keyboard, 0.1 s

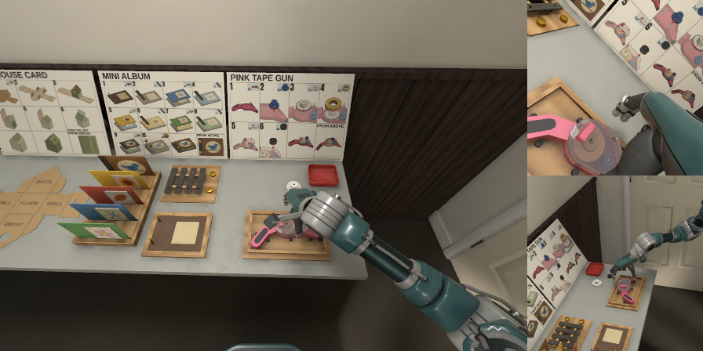R 83 611 329, 0 100 0, -18 0 98, 87, tips 15 -4 125, 23 97 126, 6 98 125, -10 40 66, -22 39 59. Base. Head 0 52. Camera 685, 0 79 62, 100 0 0

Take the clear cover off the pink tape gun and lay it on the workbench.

-
